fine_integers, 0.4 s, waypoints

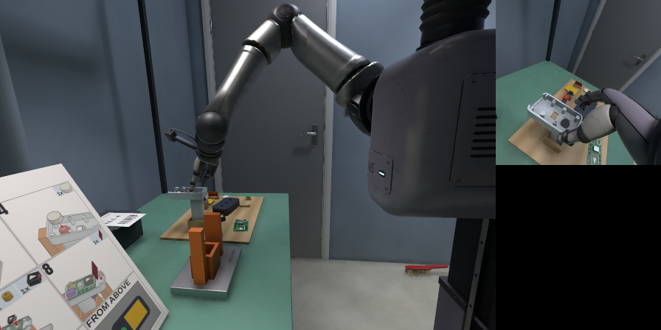R 497 -242 148, 43 -1 -91, -3 -100 0, 59, tips 13 7 106, 20 77 107, 5 79 106, -9 34 54. Base. Camera 260 361 329, 15 -97 -21, -99 -15 -4
49711,-24197,14823,30586,-464,6827,5866,1275,664,10623,1964,7712,10658,516,7867,10573,-859,3353,5433,0,0,0

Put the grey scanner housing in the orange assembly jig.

49729,-24130,14639,30613,-412,6880,7372,1280,-392,10435,1964,8252,10581,521,8336,10551,-862,3353,5582,17,29,2
